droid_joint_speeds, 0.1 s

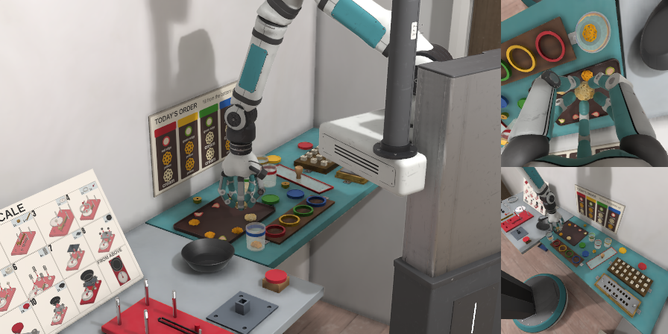R joints -31 50 111 0 19 -9, 464 243 101, 1 0 -100, 77 64 1, 33, tips 0 -25 146, 22 -7 147, 14 19 146, -15 20 146, -22 -7 146. Torso joints 835. Base. Camera -1065 1154 971, 78 -48 -40, -53 -85 -1

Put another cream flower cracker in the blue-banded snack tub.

[-0.29, -0.10, 0.45, 0.05, -0.30, -0.08, 0.89, 0.000, 0.000, 0.000, 0.000, 0.000, 0.000, 0.000, 0.000, 0.000, 0.000, 0.000, 0.000, 0.000, 0.000, 0.000, 0.000, 0.000, 0.000, 0.00]
